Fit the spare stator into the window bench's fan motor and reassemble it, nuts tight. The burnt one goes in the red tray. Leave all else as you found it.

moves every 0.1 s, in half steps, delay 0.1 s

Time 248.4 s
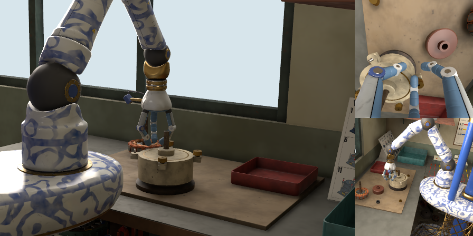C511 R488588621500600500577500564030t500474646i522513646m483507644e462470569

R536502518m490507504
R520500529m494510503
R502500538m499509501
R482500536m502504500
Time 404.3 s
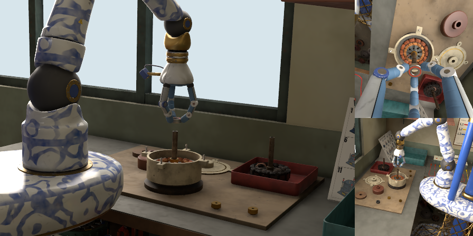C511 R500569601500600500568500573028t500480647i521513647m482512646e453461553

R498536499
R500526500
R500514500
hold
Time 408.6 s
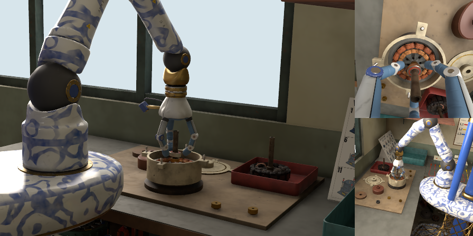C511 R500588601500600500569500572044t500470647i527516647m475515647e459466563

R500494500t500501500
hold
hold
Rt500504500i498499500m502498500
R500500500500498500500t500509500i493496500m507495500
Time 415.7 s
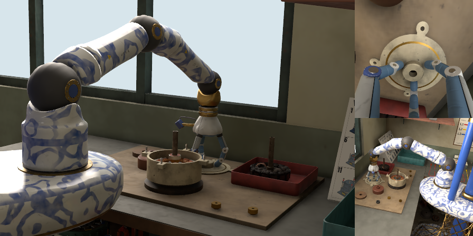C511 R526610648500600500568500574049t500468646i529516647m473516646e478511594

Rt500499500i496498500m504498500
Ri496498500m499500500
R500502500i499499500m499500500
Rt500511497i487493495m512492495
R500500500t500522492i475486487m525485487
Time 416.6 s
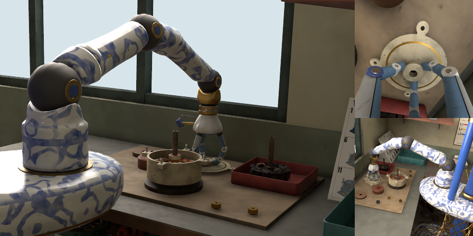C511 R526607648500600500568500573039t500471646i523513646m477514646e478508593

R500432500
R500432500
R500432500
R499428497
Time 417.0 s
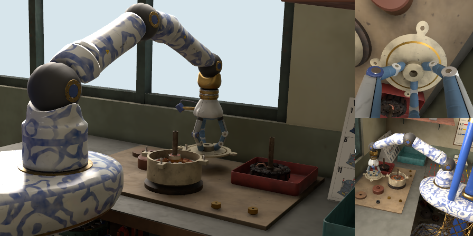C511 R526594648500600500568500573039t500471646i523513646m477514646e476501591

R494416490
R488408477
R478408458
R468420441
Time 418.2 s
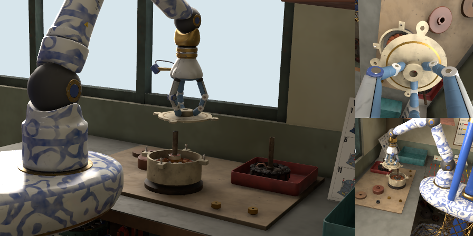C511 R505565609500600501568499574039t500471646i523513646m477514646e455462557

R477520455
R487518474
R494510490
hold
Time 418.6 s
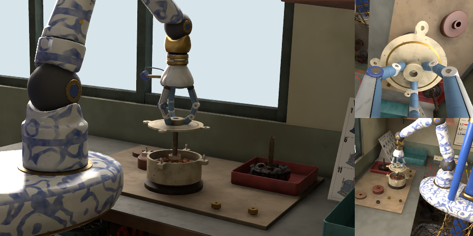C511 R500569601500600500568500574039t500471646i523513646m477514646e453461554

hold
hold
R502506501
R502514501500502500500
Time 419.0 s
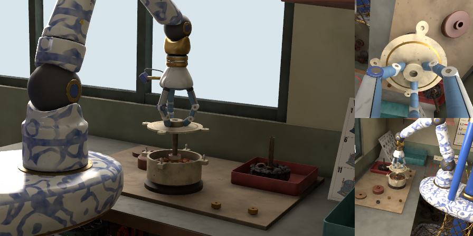C511 R500570601500600500568500574039t500471646i523513646m477514646e454461554

R500520500
R500522500
R500518500
R501514498
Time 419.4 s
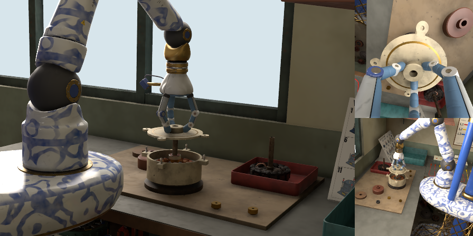C511 R501575601500600500568500573039t500471646i523513646m477514646e455462557

hold
hold
hold
hold
R499506502e497504510
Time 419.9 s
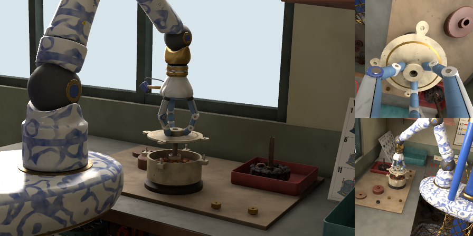C511 R501576601500600500568500573039t500471646i523513646m477514646e455462557

R497516501
R497526501
R498532499
R500534500
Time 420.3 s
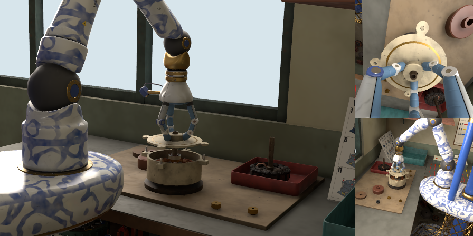C511 R500581601500600500568500573039t500471646i523513646m477514646e456464561

R500530500
R498522499
R498516499
Rt500526487i468483480
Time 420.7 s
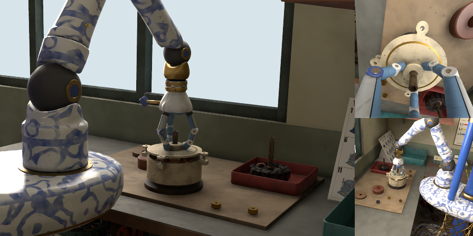C511 R500587601500600500568500573039t500471646i523513646m477514646e458466563

R500502500
hold
hold
R500502500
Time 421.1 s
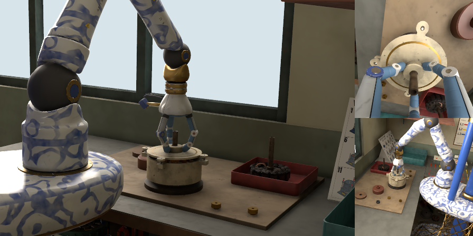C511 R500587601500600500568500573039t500472645i523514646m477515646e458466564

R500508500
R500512500
R500510500
R498510499
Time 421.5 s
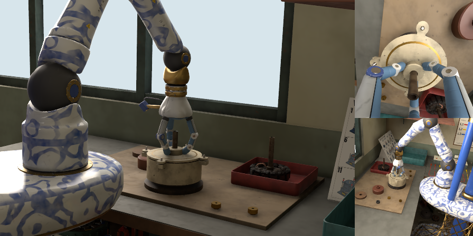C511 R500589601500600500568500573039t500472645i523514646m477515646e459467565

R498514499
R500518500
R500522500
R500524500499500502500
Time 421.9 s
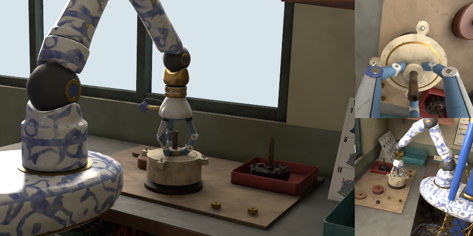C511 R500590601501600500568499573039t500472645i523514645m477514645e460467565

hold
hold
R498526499
R498530499
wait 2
R498516499t500519492i476486487m525485487
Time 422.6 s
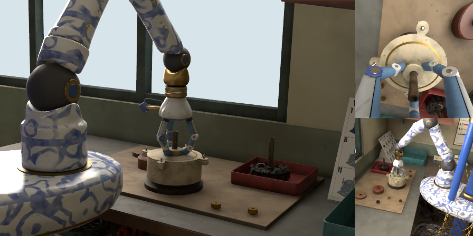C511 R500590601500600501568499573039t500472645i523514645m477514645e460467565

R498502499499502502500t500507498i491495497m509495497
R498500499t500499500i500500501m500500501
R498500499500502500500t500499500i501501500m499500500
R500498500500502500500t500499500i501501500m499500500
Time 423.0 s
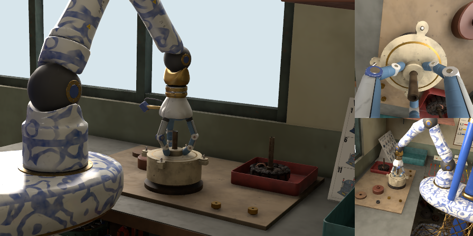C511 R500590601500600500569500572043t500470645i524514646m475515646e460467565

R500492500500502500500t500499500i501501500m499500500
R500474500t500499500
R498456499500496500500t500499499m500500499
R501438498500488500500t500499500i502501500m499501500
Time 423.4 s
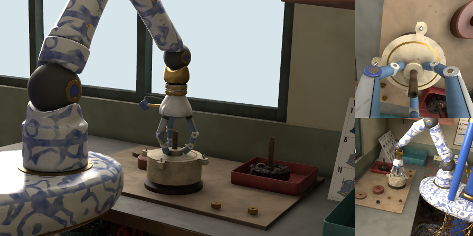C511 R500586601500600500569500572045t500468645i525515646m474516646e458465562

R501428498498480499500i503501500m497501500
R503434495498470499500t500498501i504502500m497501501
R506450489500460500500t500498501i503501501m497501501
R520472472499452502500t500498501
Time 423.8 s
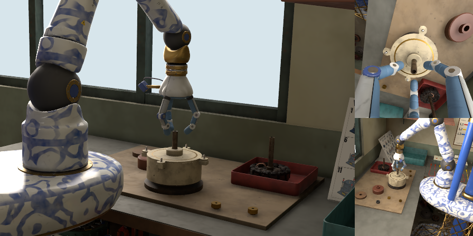C511 R501572601500600500556499583050t500467645i529517646m472517646e454461554

R532492451499444502500
R542512432499442502500
R549526420500442500500
R554540415498440499500
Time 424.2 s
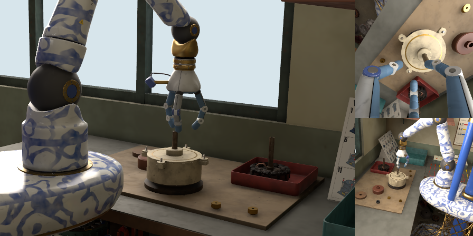C511 R508572589499600501519500598053t500465646i530517647m470517646e458460549

R553550417498440499500
R548558421500442500500
R547566423500444500500
R544574428498450499500
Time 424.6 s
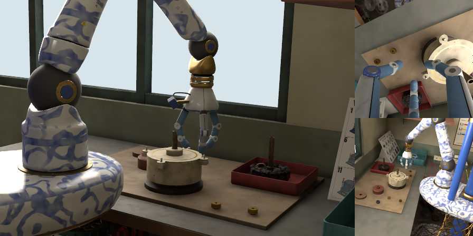C511 R518583572499600501476499597053t500465646i530517647m470517646e469464547

R539578437499458497500
R530576450501468498500e561534502
R522566464500476500500e553534504
R512552482498486499500e541528504
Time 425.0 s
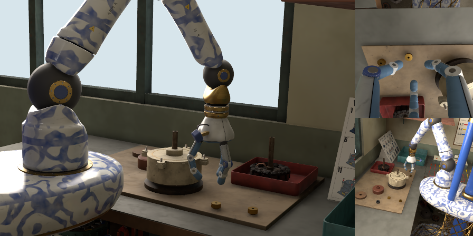C511 R525599560499600501450499587053t500465646i530517647m470517646e482471547

R505538491499494497500e529520502
R500520496e512510502
hold
R500500500500500500500
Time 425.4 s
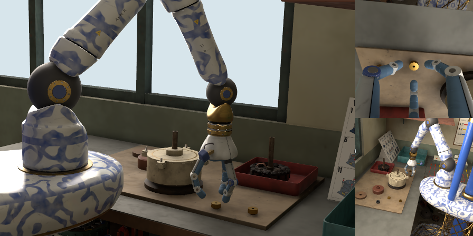C511 R527606558500600500446500584053t500465646i530517647m470517646e486474547

hold
Rt500502500i497499500m502499500
R499508502t500508500i495498500m504498500
R497516501t500504500i495497500
R497522501t500504500i496497500m504498500
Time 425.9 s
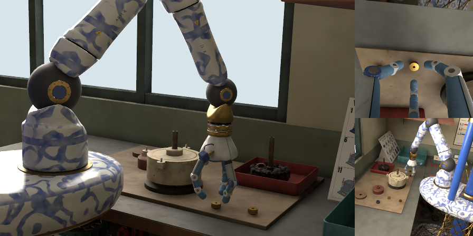C511 R527607558500600500446500584046t500470646i527516647m473516646e487475548

R498524499t500504500i496497500m504498500
R500520500t500501500i499500500m501499500
R500514500t500503499i495497498m504497498
R500508500t500501500i499499500m501499500
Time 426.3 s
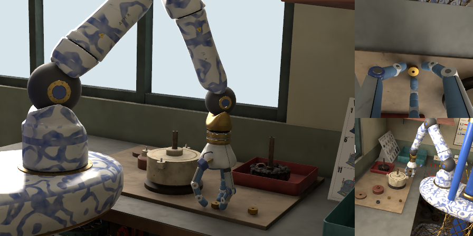C511 R526611558500600500446500584039t500473646i523513647m476514646e490477548

Rt500502500i497498499m502499500
Rt500502500i497499500m502499500
Ri497498499m503498499
Rt500501501i500500501m501500501
Rt500503501i498499501m502499501
R500500500500498500500t500504501m502499501
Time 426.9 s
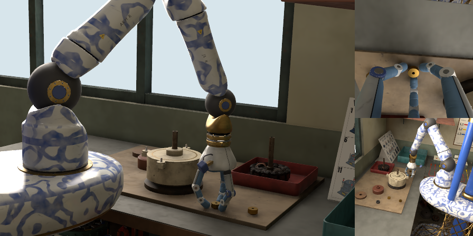C511 R526612558500600500446500584031t500476646i519511646m479512646e490477549

Rt500505500i496498500m504498500
R499502502500502500500t500506499i496497500m504497500
Rt500507499i496497500m504497500
Ri496497500m504497500
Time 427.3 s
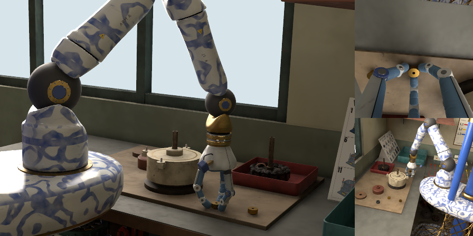C511 R526612558500600500446500584022t500481647i516509647m483510647e490477549

Rt500503498i496499498m504498498
Rt500507496i490495494m510495494
Rt500512494i484492491m516492491
R498498499t500513494i484491491m517491491
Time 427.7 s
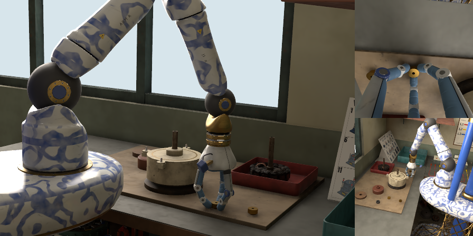C511 R526612558500600500446500584019t500482646i514508646m484509646e490477549

R498486499500496500500
R496472500500490500500
R484454500500470500500
R469440503500448500500
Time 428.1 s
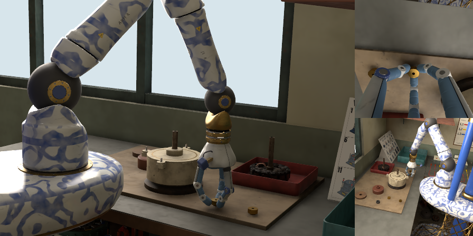C511 R525608558500600500442500581018t500483646i514508646m485509646e486473547

R449432510500436500500
R430430519499430502500
R419432531499426502500
R418436541499426502500
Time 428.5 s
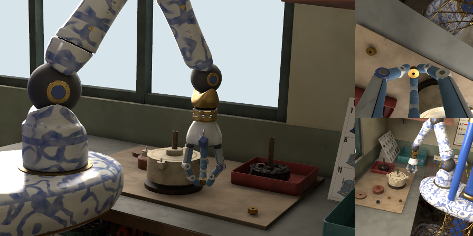C511 R513594561500600500411501545018t500483646i514508646m485509646e470463541

R422442555501428503500
R427450562501428503500
R439462565501430503500
R454476559501438503500
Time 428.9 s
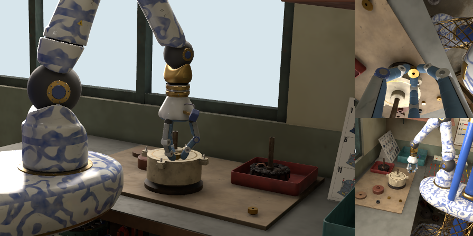C511 R498582572501600500400501494018t500483646i514508646m485509646e457458538

R469494547502460501500
R483506532502482501500
R491506516
hold
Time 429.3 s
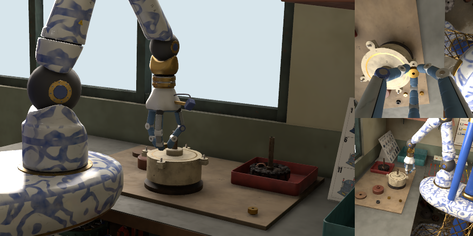C511 R492581581500600500405500469018t500483646i514508646m485509646e457458540

R500500500500500500500
hold
R500500500
R498502499
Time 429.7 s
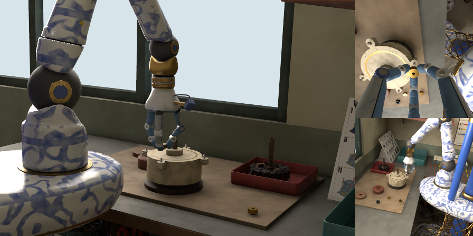C511 R492581581500600500405500469018t500483646i514508646m485509646e457458540

R499510497
R499518497
R499524497
R498526499
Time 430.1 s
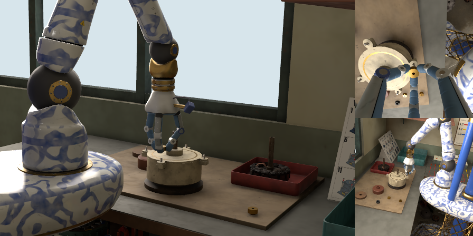C511 R492584581500600500405500469018t500483646i514508646m485509646e459459542

R500524500
R500518500
R500510500
hold
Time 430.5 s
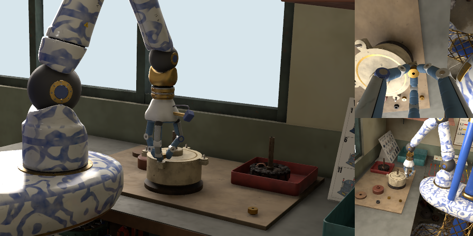C511 R492589581500600500405500469018t500483646i514508646m485509646e462460543

Rm515490492
hold
R500502500500502500500
R500504500500514500500
R500504500500534500500t500511495i485493492m514491492
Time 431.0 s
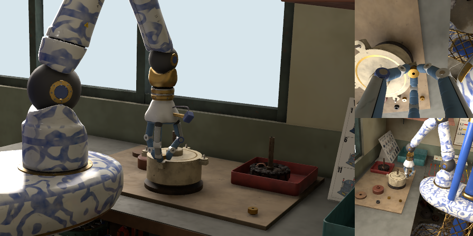C511 R492589581500600500404500472018t500483646i514508646m485509646e462460544

R500504500500564500500
R499504502500590500500
R499504502500602500500
R500504500500600500500
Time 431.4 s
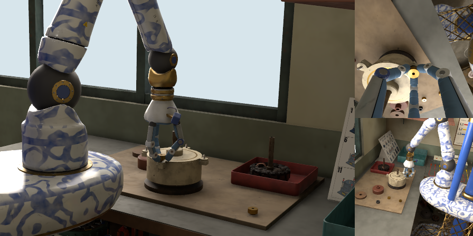C511 R491589581500600500404500529018t500483646i514508646m485509646e460460545

R500504500500566500500
hold
hold
hold
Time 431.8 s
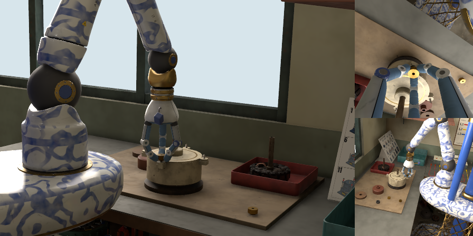C511 R491589581500600500416500555020t500482646i515508646m484510646e460460546

Rt500506498i493496497m507495497
Rt500501500i499500500m501500500
Rt500499500i501500500m499500500
Rt500498500i501501500m499501500
R499498493t500498500i501501500m498501500
R502492485t500497500i502501500m498501500
R513494477t500495500i506503500m495502500
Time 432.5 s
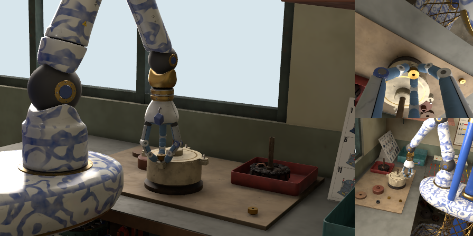C511 R491588579500600500417500555027t500479647i516509646m479513647e459460545

R523496474t500495500i506503500m497501499
R526498466m499498498
R515498456m503496498
R487500457i501501500
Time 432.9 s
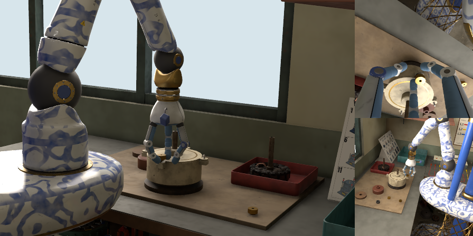C511 R496588573500600500416500555038t500475647i522512646m473514647e460459542

R463500468m504499499
R455500498
R460500526499500502500m502503500
R479502543m499506502
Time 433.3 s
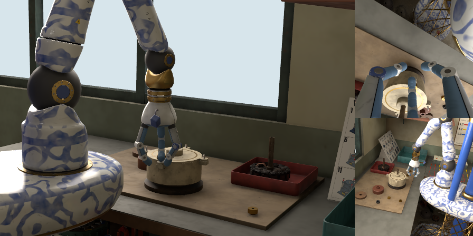C511 R488588571500600500417500556032t500474647i522513646m481507643e455458540

R500504546m496508503
R519502536m493507504
R529502523m491504503
R535500503m493502502
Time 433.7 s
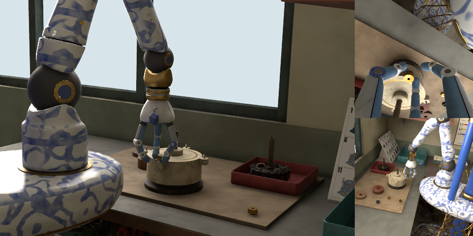C511 R490588578500600500417500555038t500474647i522513646m478518647e458459544

R535500487m496499501e510504503
R526500469m499497500
R512500458m501495499
R487500457m504495499
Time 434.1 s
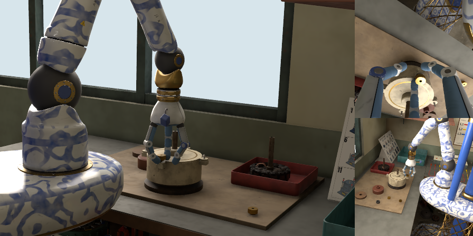C511 R496588573500600500417499555041t500474647i522513646m470516648e460459543

R463498468m506496499
R455500498m506499499
R459502528m505501499
R478502545m500505501
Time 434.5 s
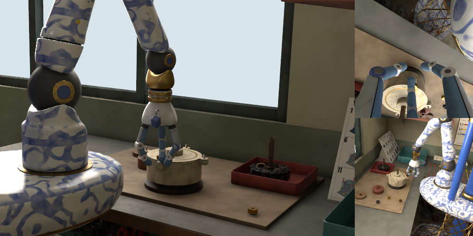C511 R488588571500600500417500556030t500474647i522513646m483504643e455458541

R497502546m494509503
R519502536m490510505
R530504524m487507505
R537502504m489504503
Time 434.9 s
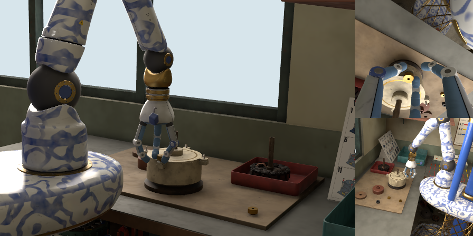C511 R490588578500600500417500555037t500474647i522513646m479519647e458459545

R535500487
R525498471m497498500
R512500458m500495499
R487500458m503494499
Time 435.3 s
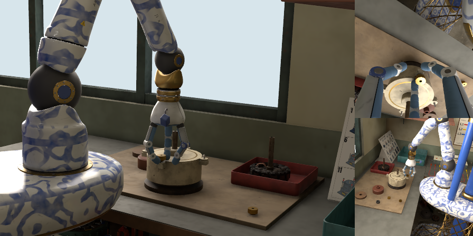C511 R496589573500600500417499555042t500474647i522513646m469517648e460459543

R463500468m506496499
R455500498m507498499
R458502527m508503499
R478502545m503508501
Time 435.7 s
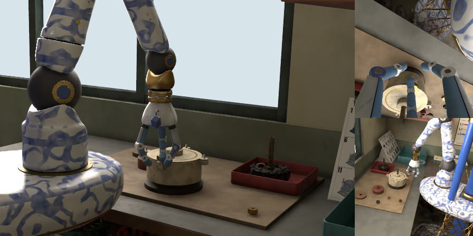C511 R488588571500600501417500556031t500474647i522513646m482504643e455458541

R498502545m495509503
R519502536m491508504
R527502526m490505503
R523500524m491503503
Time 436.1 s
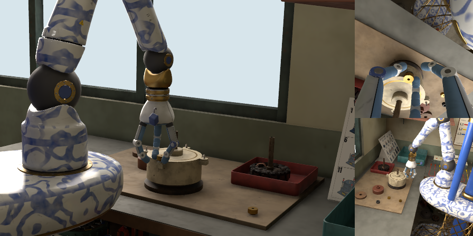C511 R490589578500600500417500555037t500474647i522513646m480519647e458459545

R512500525m494500501
Rm499497500
R499500506m502495499
hold
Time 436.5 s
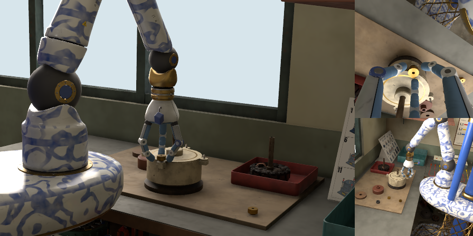C511 R491589581500600500417500555038t500474647i522513646m475515647e460460546

R500500500
R499500497
R500500491
R502500485
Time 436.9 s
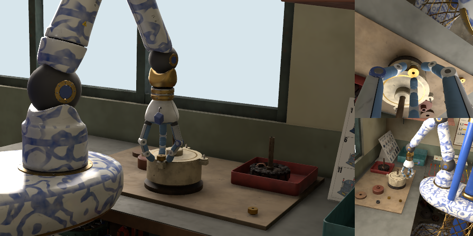C511 R491589580500600500417500555036t500474647i522513646m477513647e459460546

R513500480
R524500477
R524500465m502498499
R513500457
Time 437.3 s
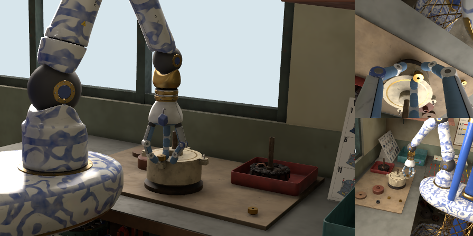C511 R495589575500600500417500555038t500474647i522513646m474514648e460460544

R487498458m505498498
R465498469m505499499
R455500498
R460502526m503504500
